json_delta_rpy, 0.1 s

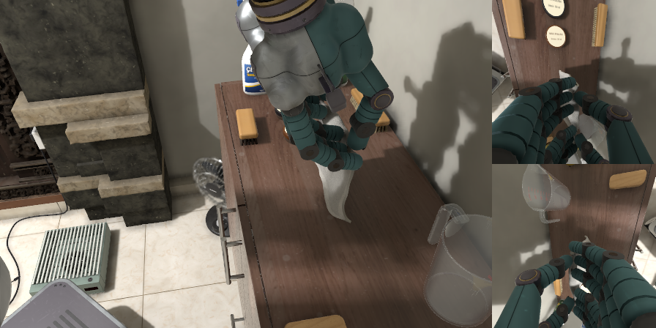R 579 -537 225, 29 -27 -92, -65 65 -40, 2, tips 0 -18 232, 37 1 233, 0 12 236, -37 5 233. L 681 -435 225, 29 -28 -92, 65 -65 40, 2, tips 0 15 230, 37 -8 233, 0 -15 234, -37 -12 233. Camera 97 -714 631, 58 46 -67, 59 -81 -4

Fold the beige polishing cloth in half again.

{"right": {"position": {"x": -1.9, "y": 1.5, "z": -10.3}, "rotation": {"roll": 0.8, "pitch": 0.3, "yaw": 0.0}, "grip": 0.00}, "left": {"position": {"x": -2.4, "y": 2.5, "z": -11.3}, "rotation": {"roll": 1.1, "pitch": 0.7, "yaw": 0.0}, "grip": 0.00}}
